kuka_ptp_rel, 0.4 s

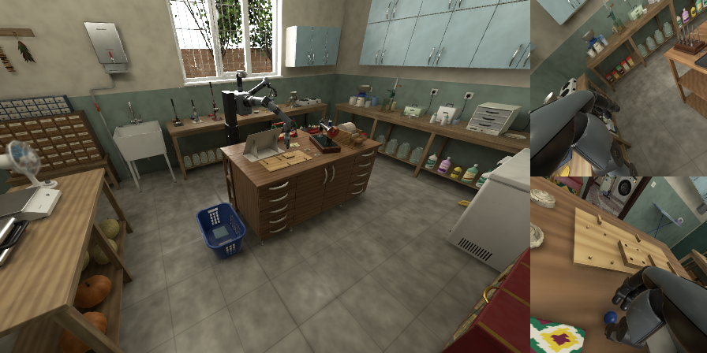R joints 20 102 -70 76 -102 60 -56, 264 -703 37, 1 0 -100, -60 -80 -1, 30, tips 17 23 124, 26 70 125, 6 70 125, -13 40 66. L joints 59 52 -29 110 54 -99 50, 618 174 410, 0 0 -100, -100 0 0, 96, tips 17 13 122, 29 -106 123, 6 -107 125, -18 -107 121. Torso joints 705. Base. Camera -948 -2326 895, 41 74 -53, 86 -50 -2

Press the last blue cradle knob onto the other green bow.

R: PTP_REL {A1 -0.17, A2 -2.49, A3 -0.16, A4 -2.06, A5 -0.97, A6 -0.47, A7 0.45}
R: GRIP(30.6)
